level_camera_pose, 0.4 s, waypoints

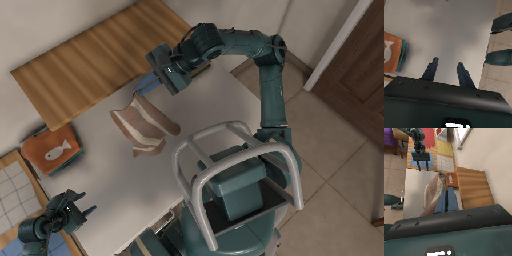R -124 592 392, -77 60 -19, -57 -54 62, 4. L -336 929 177, 27 83 48, 67 20 -72, 46. Base. Camera 1891, 1 90 43, 100 -1 0
R469648348423560481443446562004 L416732294527583548567520428046 B500500500

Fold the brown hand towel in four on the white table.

R469648348423560481443447562000 B500449500
